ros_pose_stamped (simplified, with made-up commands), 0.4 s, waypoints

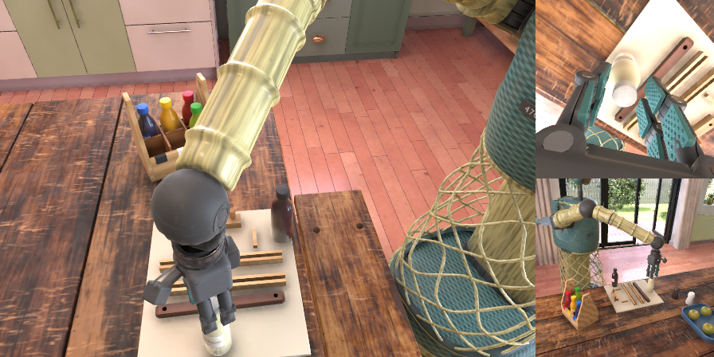R 903 95 153, 0 0 -100, 8 -100 0, 43. Camera 941 412 741, -27 -65 -71, -92 39 0
pose: {position: {x: 0.9026, y: 0.0949, z: 0.1534}, orientation: {x: 0.999, y: 0.042, z: -0.001, w: 0.001}}
gripper: {position: 0.0432}

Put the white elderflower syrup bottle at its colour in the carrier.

pose: {position: {x: 0.9026, y: 0.0951, z: 0.1532}, orientation: {x: 0.999, y: 0.042, z: -0.001, w: 0.001}}
gripper: {position: 0.0212}
